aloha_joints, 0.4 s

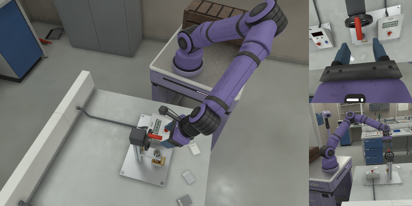R joints 115 -48 116 96 9 56 -97, 834 80 306, 13 -55 -82, -97 -23 -1, 60. Camera 1185 212 1002, -53 -29 -80, -47 88 0
[2.014, -0.838, 2.018, 1.682, 0.162, 0.982, -1.696, 0.64]

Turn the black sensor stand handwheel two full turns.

[1.971, -0.840, 2.011, 1.650, 0.161, 1.038, -1.662, 0.64]
